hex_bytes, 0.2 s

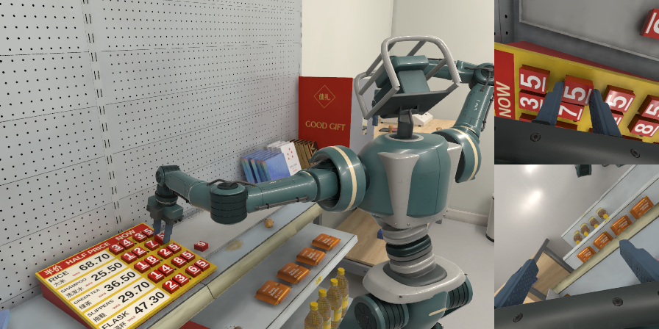R 523 299 1431, 0 100 0, -93 0 -38, 110. L -288 564 1075, -22 97 8, 79 22 -58, 35. Base. Camera 1561, -1 30 95, 100 4 0

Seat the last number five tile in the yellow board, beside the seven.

8008008008008008000007EA7EA8247978647FCC67800800800
